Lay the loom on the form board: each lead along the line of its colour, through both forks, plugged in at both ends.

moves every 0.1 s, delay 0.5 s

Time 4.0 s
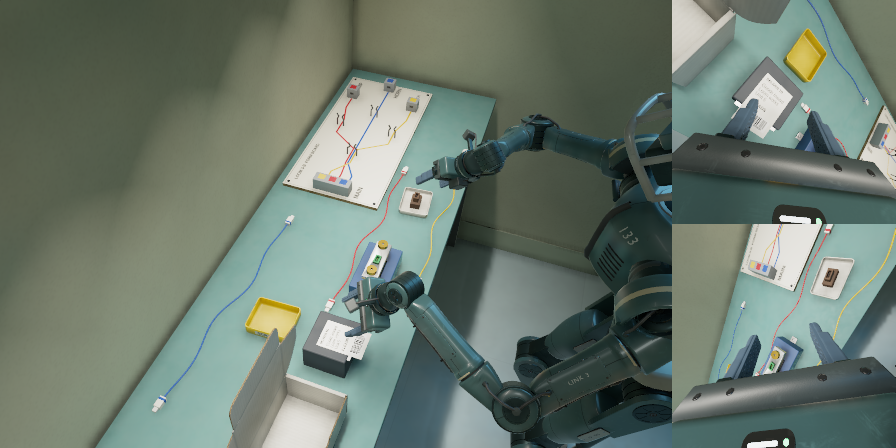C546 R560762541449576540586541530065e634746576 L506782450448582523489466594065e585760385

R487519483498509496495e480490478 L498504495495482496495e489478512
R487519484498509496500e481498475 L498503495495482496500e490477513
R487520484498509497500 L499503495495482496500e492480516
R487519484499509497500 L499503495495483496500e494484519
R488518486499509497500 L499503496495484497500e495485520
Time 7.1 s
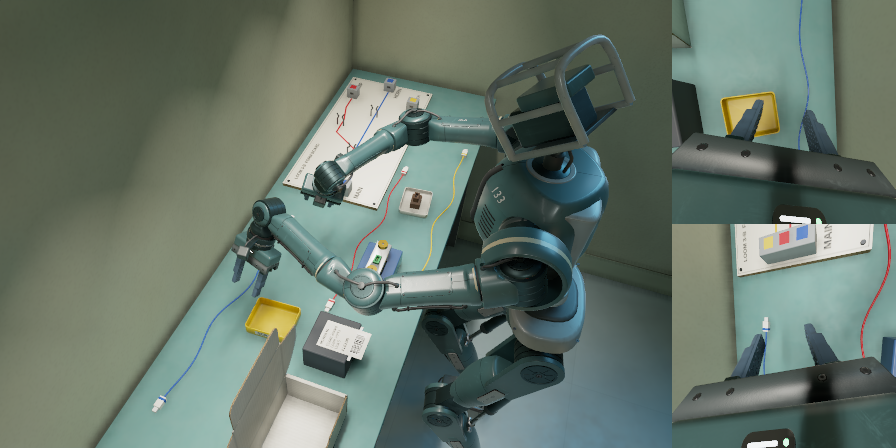C546 R484787553484586549596526486056e550740577 L442787477470591471422494562056e513744441

hold
hold
hold
hold
hold
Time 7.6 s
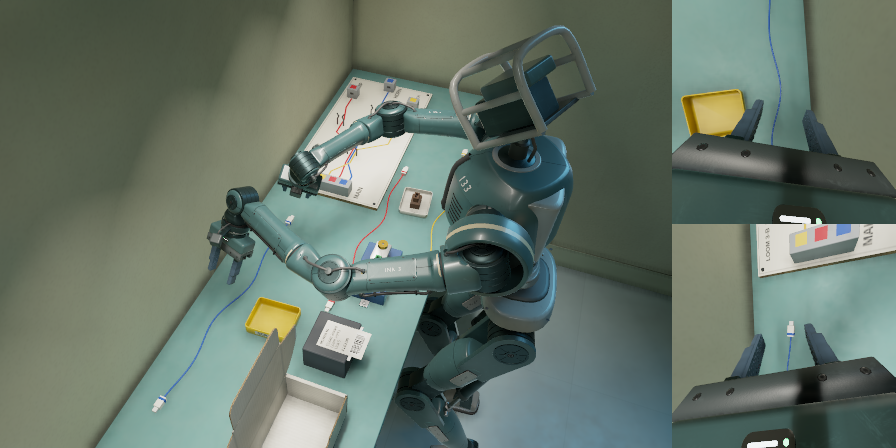C546 R471787561484586549596526485056e537740584 L428788485469591471422494563056e499744449

R497507501500500498489
R493515503499500496481
R489528504499500494500
R487537506498500492491
R488543505498500491500
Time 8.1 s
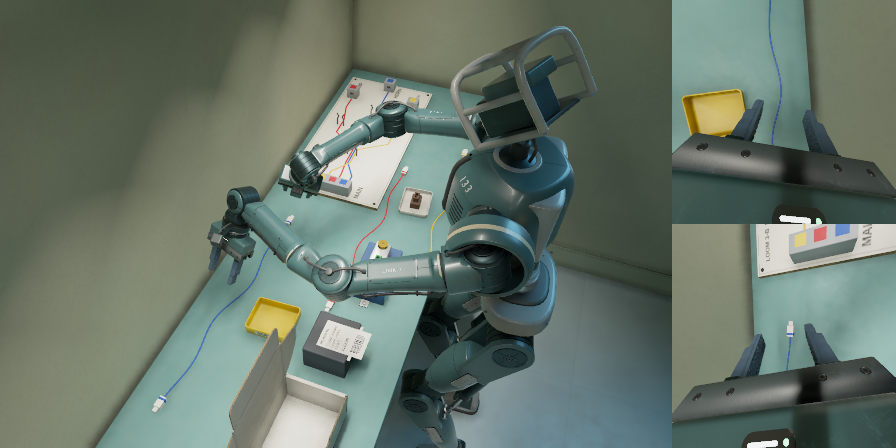C546 R472787560484586549595526486056e537740584 L429787485469591471422494563056e499744449

R491543504498500492500
R494533502499499494500
R497521501499499496500
R498510500
R499505500
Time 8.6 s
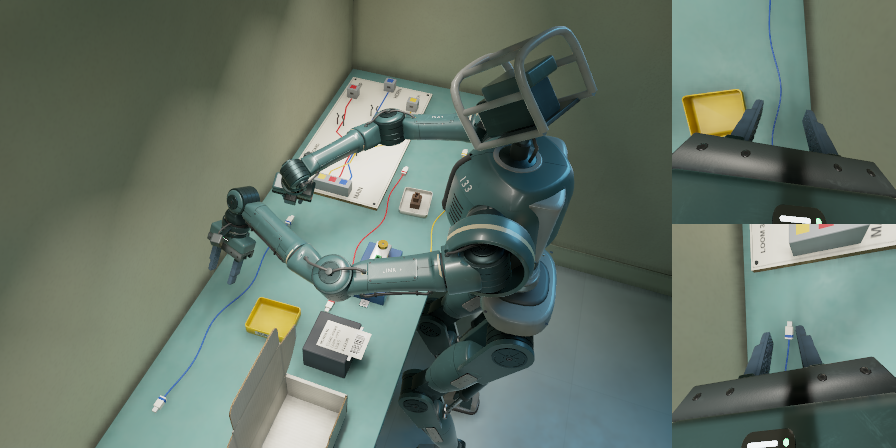C546 R467797562492588548597517485033e535744577 L429787485469591471422494563056e499744449

hold
hold
hold
R500504500
R500507500
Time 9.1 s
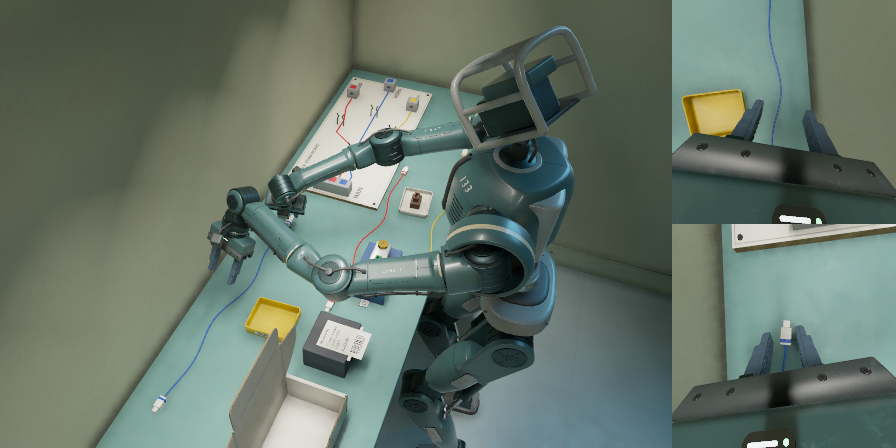C546 R464812563501589546599507485033e533748563 L429787485469591471422494563056e499744449

R500510499
R499511499
R500511500501500499500
R500509500
R500507500
R500505500
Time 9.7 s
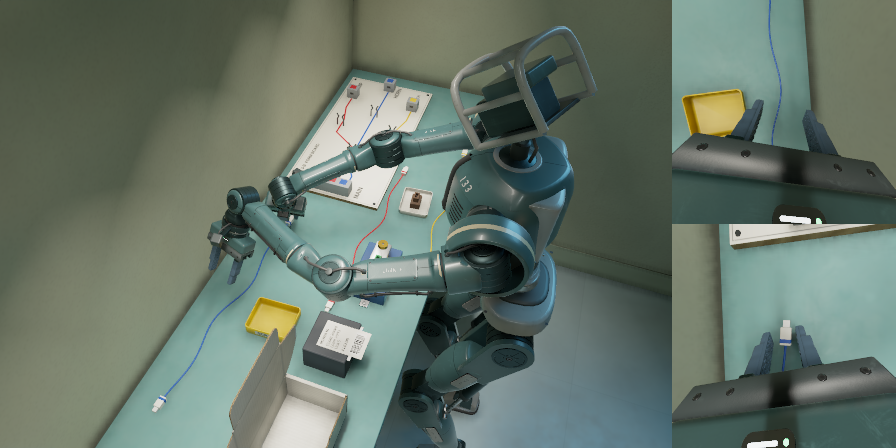C546 R464814563500589546599507485033e534749562 L429787485469591471422494563056e499744449

R500503500
hold
hold
R500500500500499500467
hold
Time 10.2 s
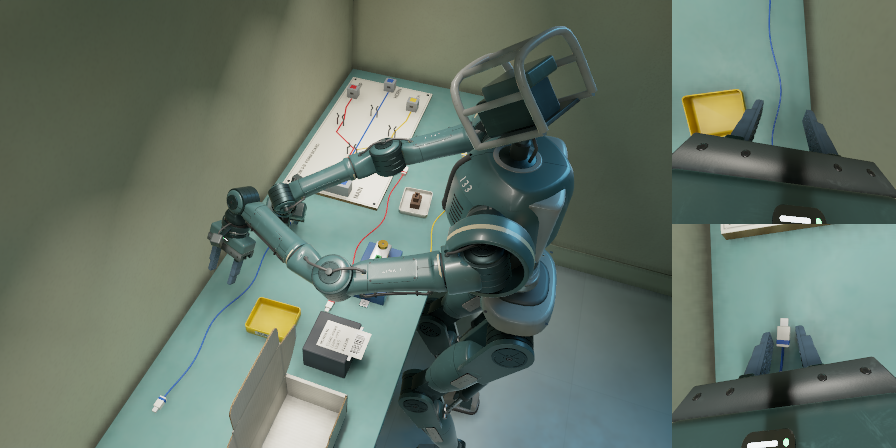C546 R464819563501589546599506485033e534750555 L429787485469591471422494563056e499744449

hold
hold
hold
hold
hold
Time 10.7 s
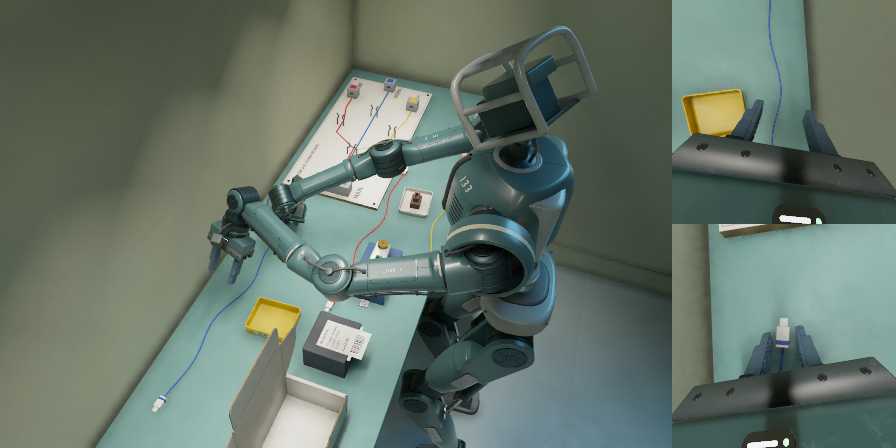C546 R464820563501589546599506486032e534751555 L429787485469591471422494563056e499744449

hold
R500495502
R501488505
R503478510
R506470514499501500500 L500500500500500500497
R508469519 L500502500
R509474523 L500505501
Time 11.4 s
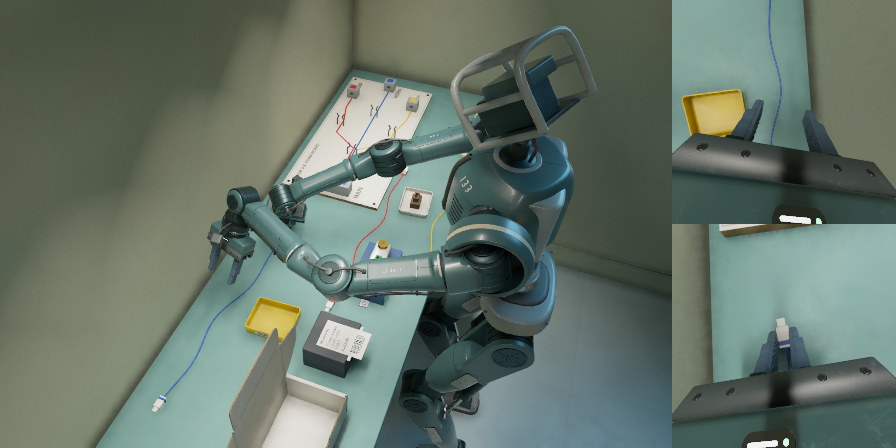C546 R464820563501589546599506486016e534751555 L429787485469591471422494563056e499744449

R511483529500500500500 L500510501
R514491534 L499513502499500501500
R516497538 L499515502
R516498539 L499515503500500501497
R516499538 L499516502500500500500
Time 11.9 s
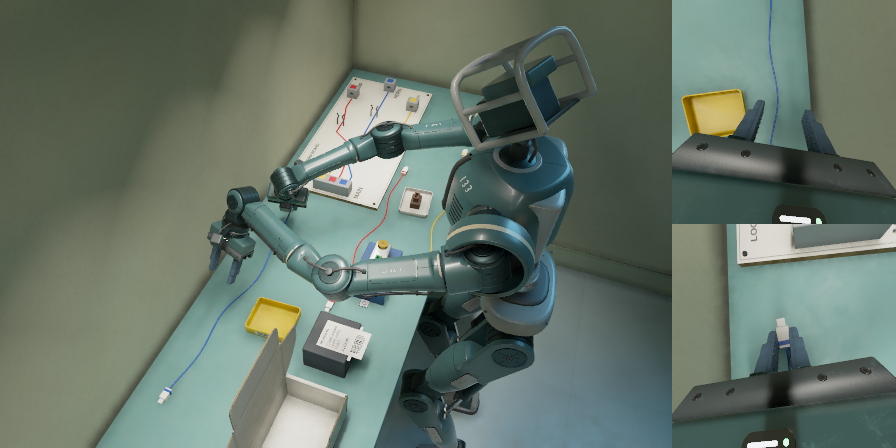C546 R466808569501589546599507485016e535747572 L429787485469591471422494563053e499744449

R516499538 L499516502
R516499539 L499515501499501501500
R516498539 L499515502
R516498539 L500516502
R515498539 L499516502500500500497
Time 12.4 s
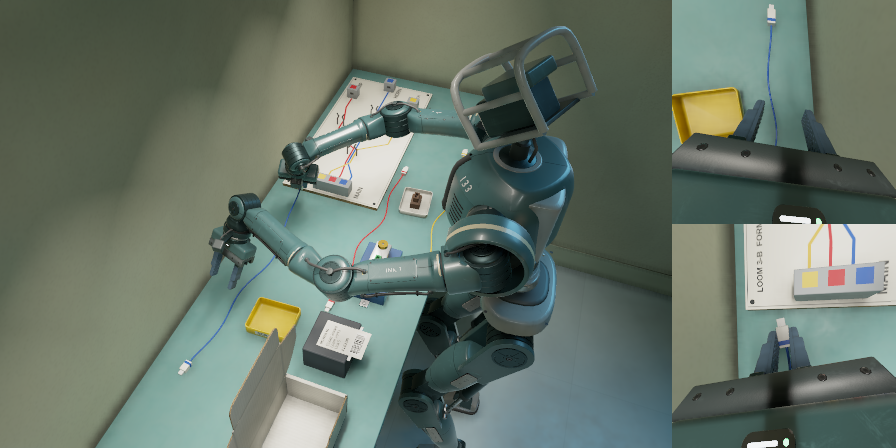C546 R473803587501589546599507485016e542745591 L428794486468590470422493562051e500746450

R516498539 L499516501
R516498538 L499515502499500501500e502501506
R516499538 L499515502e502499506
R513499534 L499513502e503501506
R510499525 L499510501
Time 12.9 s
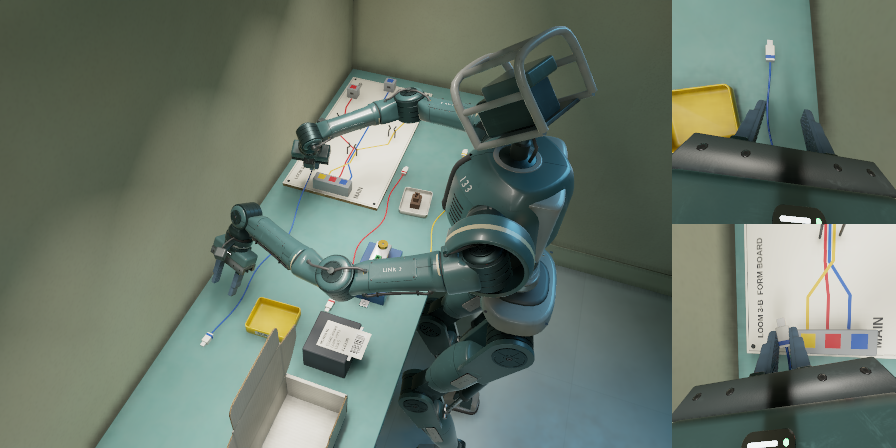C546 R481802608501589546599507485016e553743605 L428803487467590470423493563050e501749453

R507499516 L500507501
R504499508501500500500
R501499503 L500501500
hold
hold
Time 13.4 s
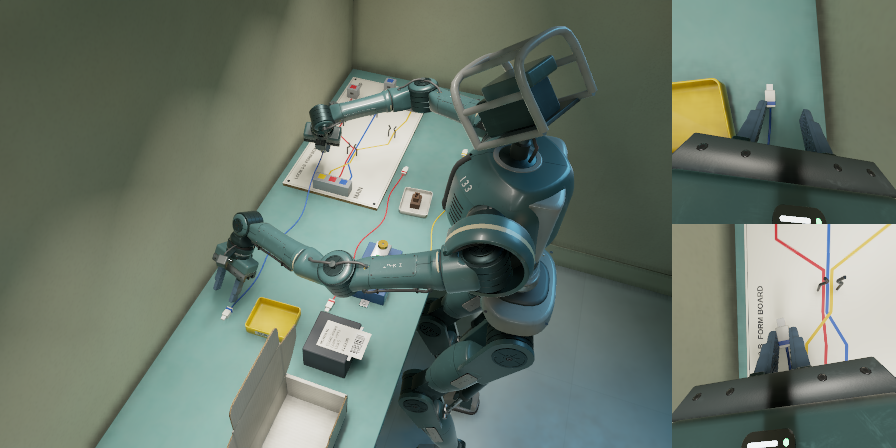C546 R489802628501589546599507485016e563742614 L427811487467589469423493563047e502750457

R500500500
hold
L500500500500500501490
L502501499
L505501498500501500488
L508502498
L509502498500502500500
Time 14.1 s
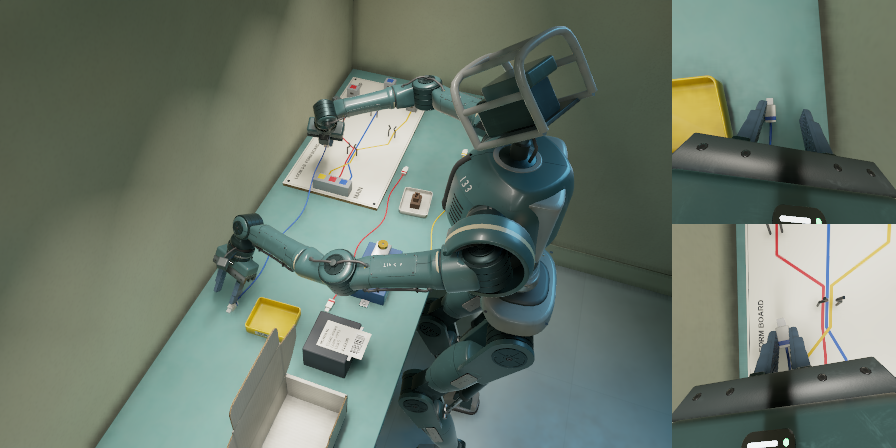C546 R491801633501589546599507485016e565741616 L427813488467589469423493563047e503751458

L507502498
L505502499500501500500
hold
L501500500
hold
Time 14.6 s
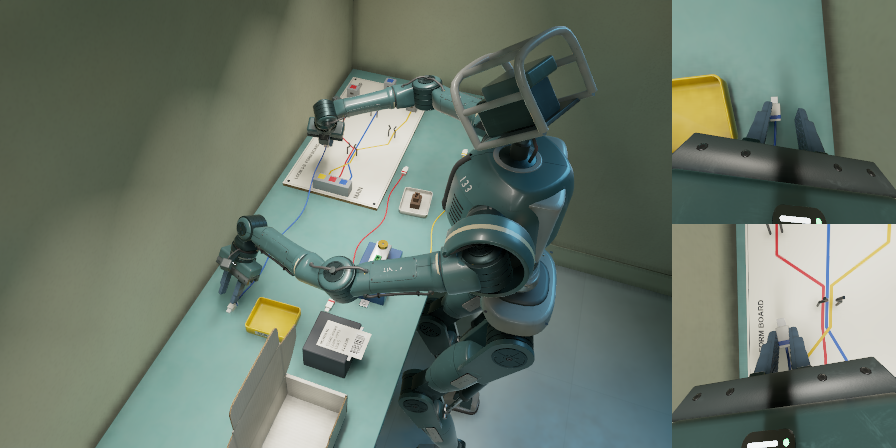C546 R491801633501589546599507485016e565741616 L430813487466589469423493564033e503752454

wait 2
L500504500
L500508500
L501511500
L501511500500501500500
L500511499
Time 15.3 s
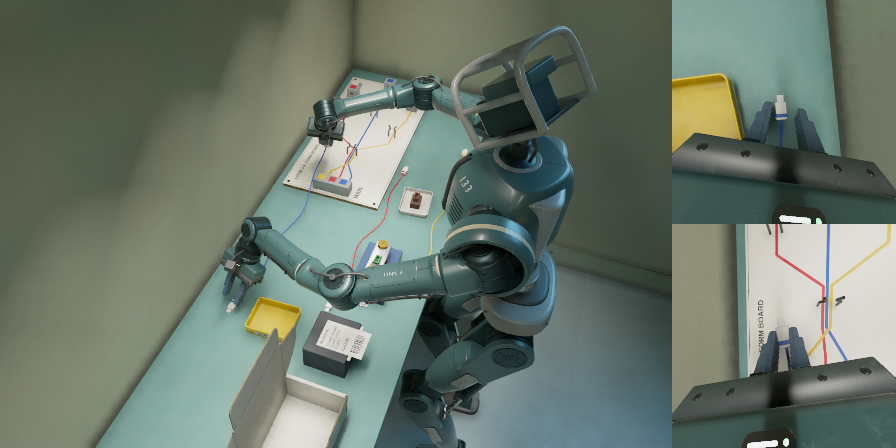C546 R491801633501589546599507485016e565741616 L432814487465589470424493565033e503754451

L500509500
L500507500
L500506500
hold
hold
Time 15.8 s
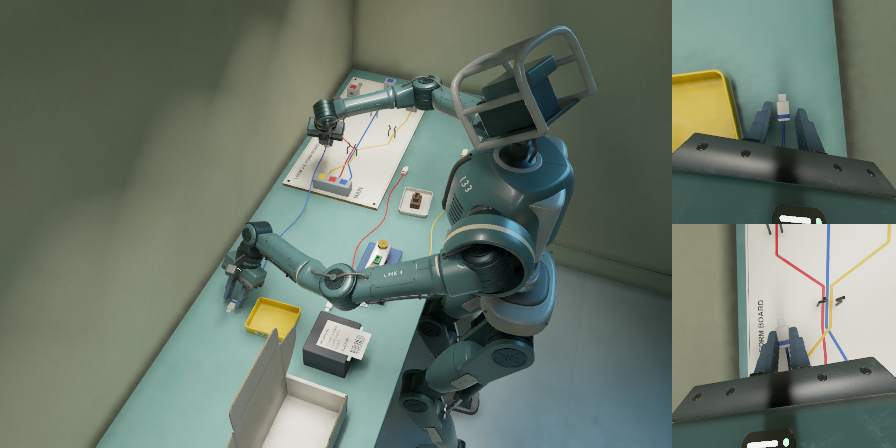C546 R491801633501589546599507485016e565741616 L432818486465589470425493566033e503755451

hold
L500500500500500500467
hold
hold
hold
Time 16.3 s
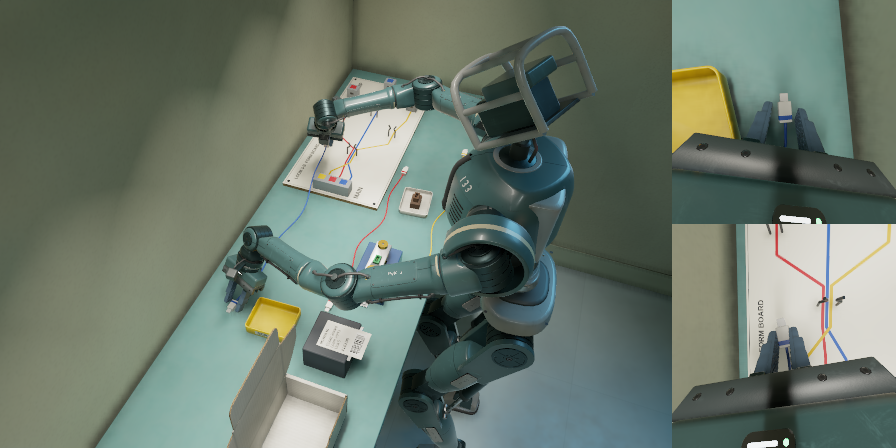C546 R491801633501589546599507485016e565741616 L432821486465589470425493566033e504756453

hold
hold
hold
hold
R500495500 L500495500
R500490500 L500488500
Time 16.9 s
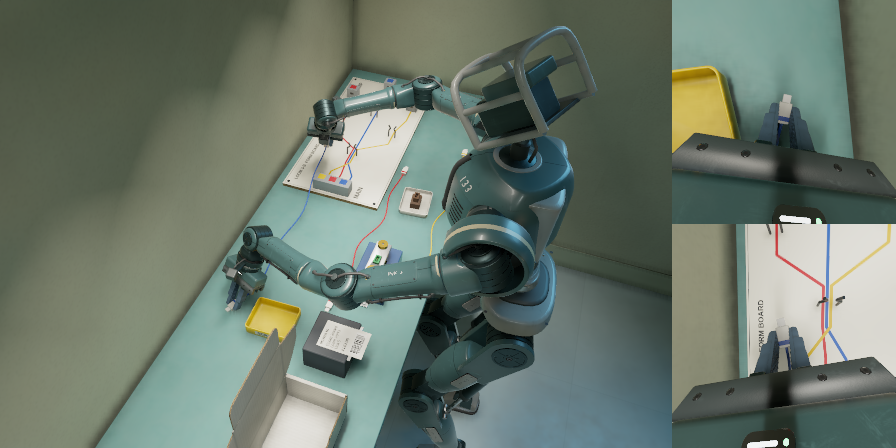C546 R491801633501589546599507485016e565741616 L432821486465589470425493566016e504756453

R500484500 L501476499501499500500
R500480500499500501500 L502467498502498500500
R500479501 L503457498502497500500
R501481502499501502500 L505452497503497500500
R502484502499502503500 L507454496504495501500
R502485503498502504500 L509460494506493502500
R502488503498502505500 L513469492509491502500
R503491504498503506500 L516479490510490502500
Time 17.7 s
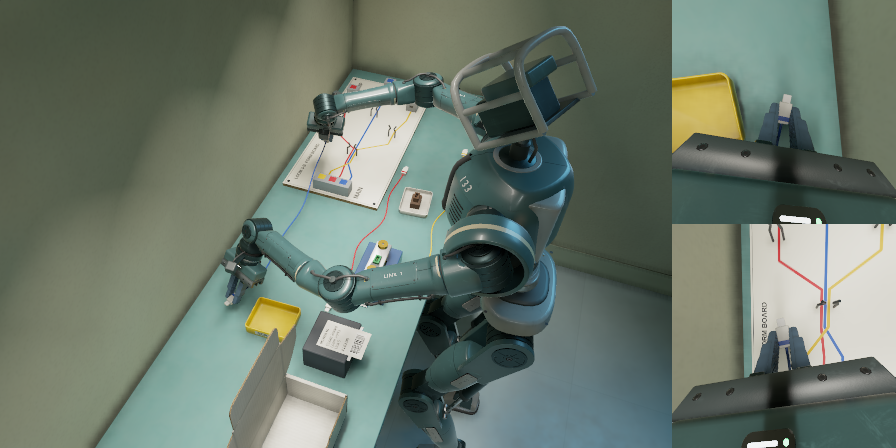C546 R491795633500589546599508485016e566739617 L432812486465589471424492565016e502753448

R503495504497503507500 L518487489511488503500
R503497505497503508500 L518492490512488504500
R503499505497503508500 L519496490512488503500
R503499504497503507500 L517499491511489503500
R503500504498502505500 L512500492508491502500
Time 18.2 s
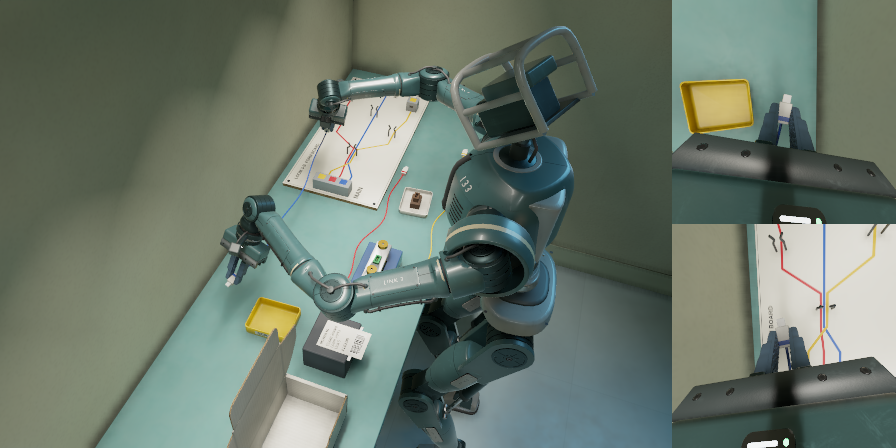C546 R492786634496590544598513482016e569736620 L437790484465591476418483555016e500747437

R502500504499502503500 L507501494505494501500
R502501504 L503501495502496500500
R502501504501501500500
hold
hold
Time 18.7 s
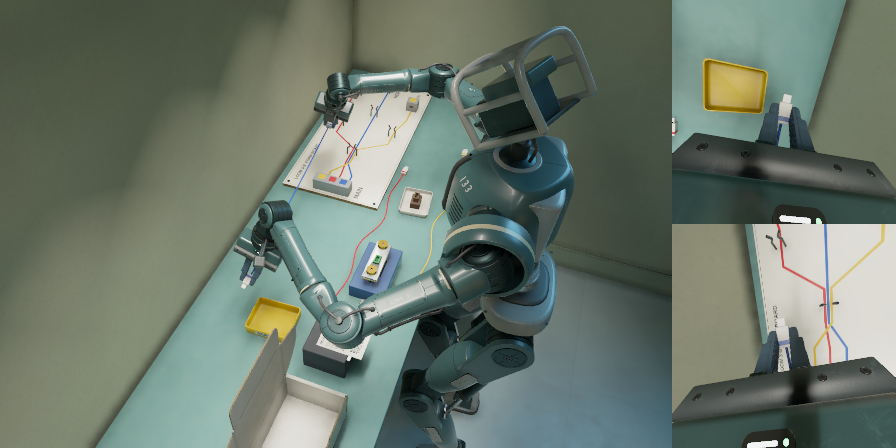C546 R493785636486591538594525476016e576736623 L447785479463592489411468532016e504751423

hold
hold
B499498500
B499495499
B498491498
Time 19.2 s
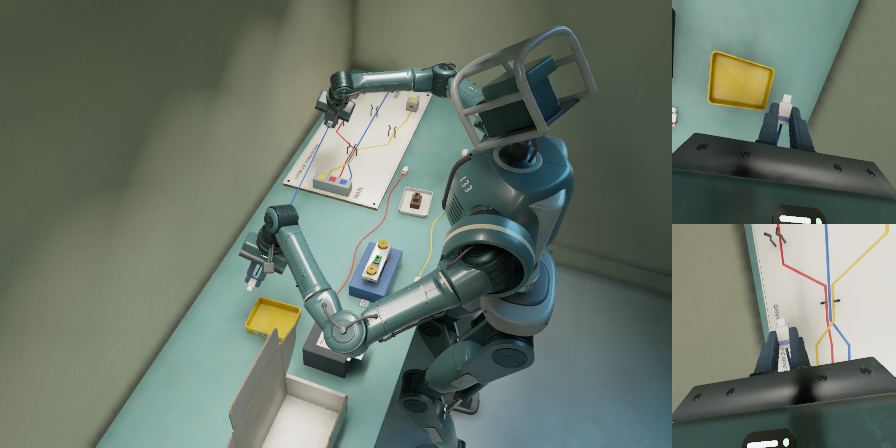C546 R493785636483591537593527475016e578736624 L449785478463593491409466525016e506753420

B498487497
B497483497
B497479497
B496476496
B495473495
B495471495
B495468494
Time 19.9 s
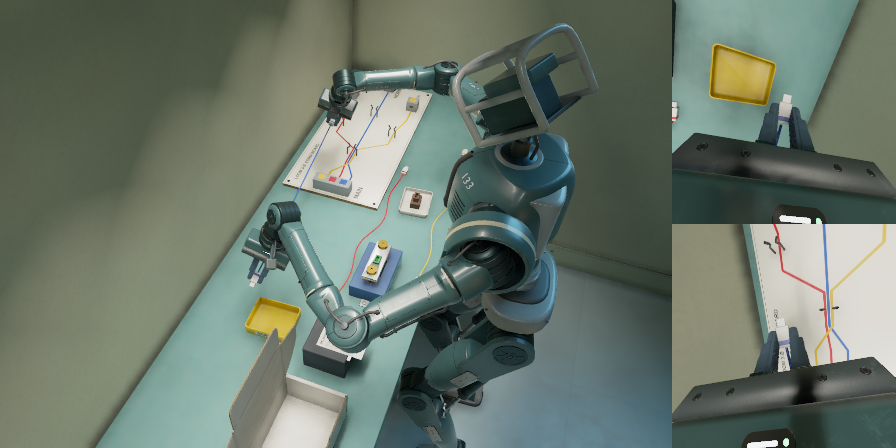C546 R495785639483591537593527474016e580736627 L451785482463593492409466525016e507753424

B494466494
B494464494
B494463494
B493462493
B493461493
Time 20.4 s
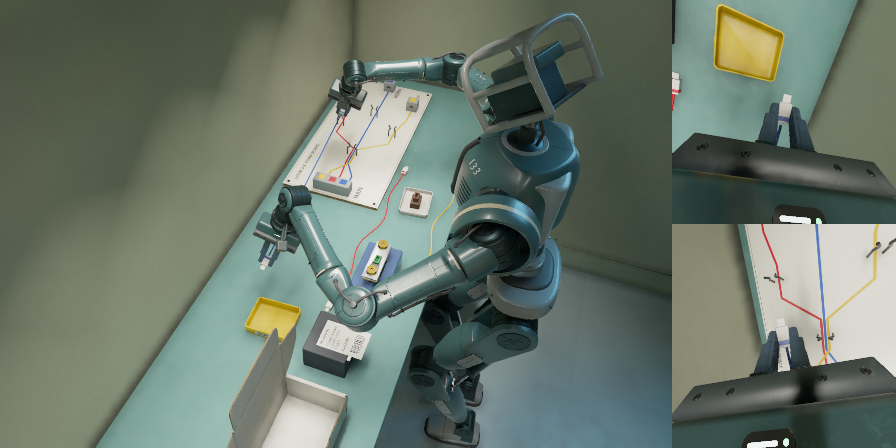C546 R504785653484591537592527473016e588736640 L457785496463593492410466527016e512753437

B493461493
L498501497 B493460493
B493461493
B494462493
B494463493
